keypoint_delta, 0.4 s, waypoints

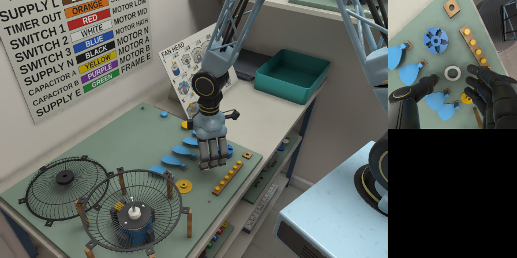R 53 685 723, 0 100 0, 30 0 -96, 61, tips 0 -43 176, 30 41 177, 0 41 178, -30 41 178. Base. Camera 763, 1 63 78, 100 -2 0

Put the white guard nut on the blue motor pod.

R500535499498501503501501495t500499500i500500500m500500500r500500500 B500500500
